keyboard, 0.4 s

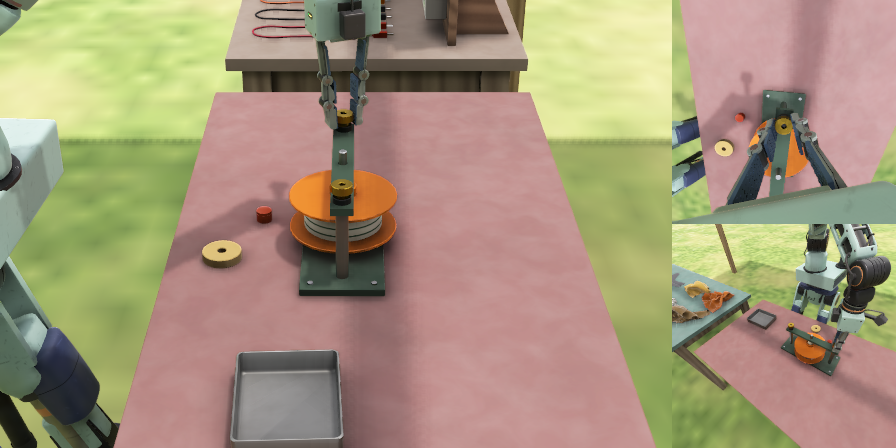R 7 647 1442, 1 100 -1, 94 -1 34, 26. Base. Camera 805, 0 50 86, 100 1 0

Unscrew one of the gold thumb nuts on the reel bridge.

> q47 x25
